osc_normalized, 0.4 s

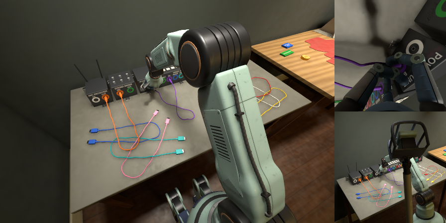R 631 12 42, 39 -1 -92, 92 -3 39, 16, tips 0 29 101, 8 -6 127, -8 -6 127. Base. Camera 47 180 589, 56 -25 -79, -41 -91 0

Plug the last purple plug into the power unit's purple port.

[-0.058, 0.002, 0.003, 0.000, 0.000, 0.000, 0.79, 0.000, 0.000, 0.000, 0.000, 0.000, 0.000, 0.000, 0.000, 0.000, 0.000, 0.000, 0.000]
